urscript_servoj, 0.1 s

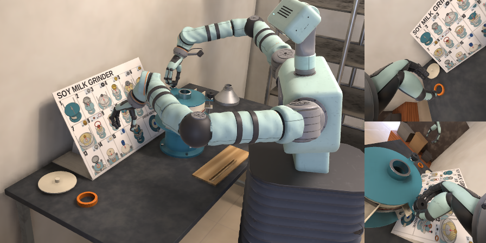R joints 89 93 -90 88 152 -61 -42, 525 -393 267, 0 -1 -100, 57 82 0, 26, tips 13 18 105, 20 58 105, 5 56 106. L joints 91 47 -68 88 86 -80 71, 622 82 287, 0 1 -100, -96 27 1, 39, tips 13 -13 104, 20 -65 106, 5 -65 105. Torso joints 215. Base. Camera 307 1327 978, 9 -88 -46, -99 -12 5
servoj([1.5535, 1.6156, -1.5738, 1.5291, 2.6616, -1.0647, -0.7274]) # right
rq_move(173) # right
set_thumb([0.013, 0.018, 0.105]) # right
set_index([0.020, 0.058, 0.105]) # right
set_middle([0.005, 0.056, 0.106]) # right
servoj([1.5818, 0.8258, -1.1820, 1.5386, 1.5092, -1.3957, 1.2479]) # left
rq_move(130) # left
set_thumb([0.013, -0.013, 0.104]) # left
set_index([0.020, -0.065, 0.106]) # left
set_middle([0.005, -0.065, 0.105]) # left
set_torso([0.215])
set_base([0.000, 0.000, 0.0000])

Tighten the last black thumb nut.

servoj([1.6315, 1.6985, -1.6636, 1.7248, 2.2542, -0.7863, -0.1889]) # right
rq_move(227) # right
set_thumb([0.014, 0.036, 0.101]) # right
set_index([0.019, 0.053, 0.104]) # right
set_middle([0.005, 0.052, 0.104]) # right
servoj([1.5817, 0.8269, -1.1818, 1.5403, 1.5096, -1.3960, 1.2487]) # left
set_index([0.020, -0.066, 0.105]) # left
set_middle([0.005, -0.066, 0.105]) # left
set_base([0.000, 0.000, 0.0006])
